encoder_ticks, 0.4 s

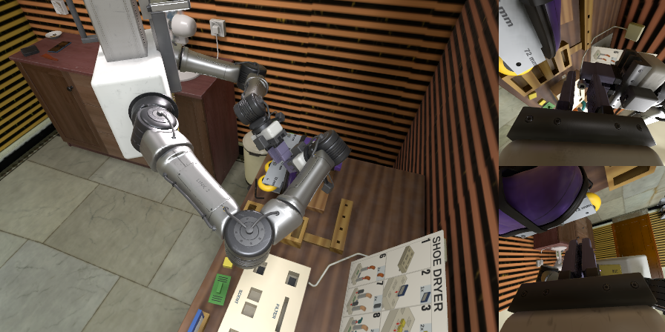R joints 64 65 -63 109 -59 92 96, 405 -285 204, -40 51 -76, -79 -61 0, 6. L joints 72 -9 -81 104 38 -80 -34, 385 -258 223, 43 -56 -71, 43 -56 71, 22. Torso joints 319. Base. Camera 150 -894 878, 14 68 -72, 97 -23 -3
2771,2792,1326,3293,1378,3098,3142,6,2864,1947,1125,3235,2475,1142,1657,22,319,0,0,2048

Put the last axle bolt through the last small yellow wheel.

2771,2792,1326,3293,1378,3098,3142,0,2864,1946,1124,3234,2475,1142,1658,7,319,0,0,2048
